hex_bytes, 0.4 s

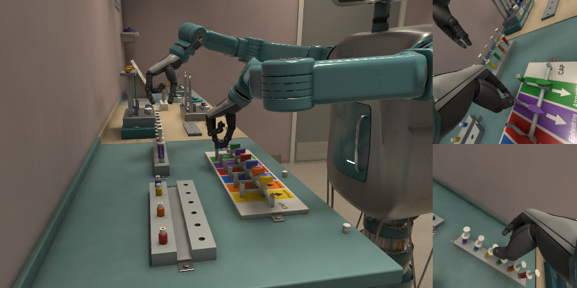R -162 142 1017, 5 97 -24, -98 0 -20, 21, tips 15 22 124, 15 72 125, 6 44 74. L 12 255 952, 0 100 1, 91 0 -40, 2, tips 15 -34 124, 16 -56 125, 7 -45 63. Base. Camera 335, 0 26 96, 100 0 0

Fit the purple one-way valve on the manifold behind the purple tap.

800800800800800800C6D8008008008008008008008008007F57F686B7EC7EB7FFFFF800800800800800800800800800800800800
